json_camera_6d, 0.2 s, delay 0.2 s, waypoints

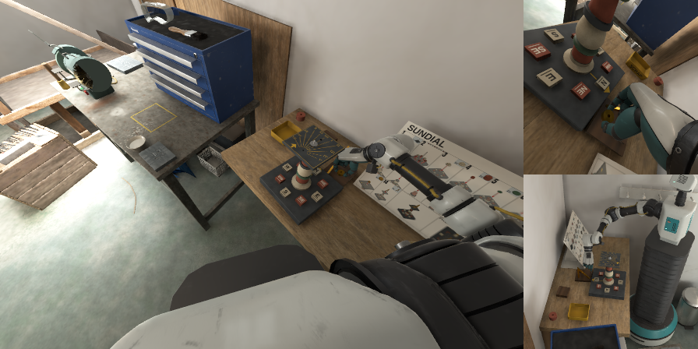R 325 -11 738, 4 60 80, -74 -52 43, 11, tips 15 28 124, 16 64 125, 6 44 67, -10 40 60, -21 39 54. Base. Camera 679, 0 -57 -82
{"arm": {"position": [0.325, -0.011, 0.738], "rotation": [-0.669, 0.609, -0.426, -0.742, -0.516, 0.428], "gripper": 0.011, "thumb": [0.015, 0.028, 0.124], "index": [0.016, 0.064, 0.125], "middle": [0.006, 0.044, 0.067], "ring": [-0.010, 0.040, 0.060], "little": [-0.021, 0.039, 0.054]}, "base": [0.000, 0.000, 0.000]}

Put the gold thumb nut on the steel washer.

{"arm": {"position": [0.294, -0.089, 0.670], "rotation": [-0.581, 0.683, -0.442, -0.799, -0.375, 0.470], "gripper": 0.000, "thumb": [0.017, 0.041, 0.121], "index": [0.017, 0.053, 0.122], "middle": [0.006, 0.045, 0.064], "ring": [-0.010, 0.042, 0.056], "little": [-0.021, 0.041, 0.052]}, "base": [0.000, 0.000, 0.000]}
